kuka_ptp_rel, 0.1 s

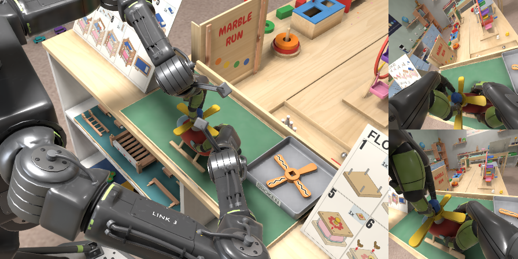R joints 66 47 -98 105 54 -13 75, 450 -29 76, -19 71 -68, 96 28 2, 44, tips 16 18 124, 21 77 126, 5 76 126, -12 71 122, -28 88 110. L joints 92 7 -100 101 64 -106 134, 443 3 156, 0 0 -100, -75 -66 0, 19, tips 15 -23 124, 15 -70 126, 7 -44 74, -10 -40 66, -22 -39 60. Torso joints 399. Base. Camera 17 -716 994, 34 59 -73, 87 -50 0

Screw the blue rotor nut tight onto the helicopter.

R: PTP_REL {A1 -0.08, A2 -0.03, A3 -0.01, A4 -0.09, A5 -0.04, A6 0.07, A7 -0.02}
R: GRIP(29.2)
L: PTP_REL {A1 0.80, A2 -0.19, A3 -0.94, A4 -0.03, A5 0.75, A6 0.89, A7 0.44}
L: GRIP(10.7)
